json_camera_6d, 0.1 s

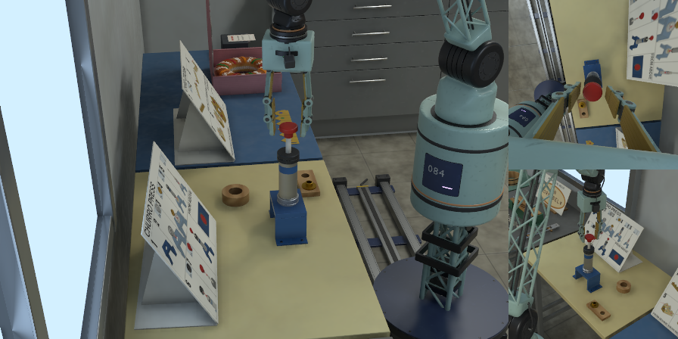R 86 -113 1863, 2 86 50, -99 -6 14, 66. Base. Camera 1993, -2 -86 -50
{"arm": {"position": [0.086, -0.113, 1.863], "rotation": [-0.147, 0.499, -0.854, -0.989, -0.059, 0.136], "gripper": 0.066}, "base": [0.000, 0.000, 0.000]}

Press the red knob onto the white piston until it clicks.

{"arm": {"position": [0.086, -0.113, 1.863], "rotation": [-0.147, 0.498, -0.854, -0.989, -0.060, 0.136], "gripper": 0.070}, "base": [0.000, 0.000, 0.000]}
